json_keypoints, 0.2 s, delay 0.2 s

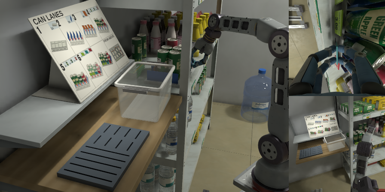R 219 -534 67, 8 -45 -89, 48 -77 43, 0, tips 18 -7 146, 18 8 146, -18 7 146, -18 -8 146. Base. Camera 1387 407 600, -59 -68 -44, -75 66 -1
{"arm": {"points": [209.3, -479.9, 173.4, 214.0, -526.6, 62.5, 223.5, -541.9, 71.2], "thumb": [18.2, -7.2, 146.3], "index": [18.4, 8.0, 145.5], "middle": [-18.4, 7.2, 145.7], "ring": [-18.4, -7.9, 146.0]}, "base": [0.0, 0.0, 0.000]}

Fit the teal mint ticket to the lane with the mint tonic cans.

{"arm": {"points": [209.9, -480.8, 164.4, 214.7, -526.9, 53.3, 224.1, -542.3, 61.9], "thumb": [18.2, 2.2, 141.5], "index": [18.4, -3.2, 140.7], "middle": [-18.4, -3.8, 141.7], "ring": [-18.4, 7.1, 139.0]}, "base": [0.0, 0.1, 0.000]}
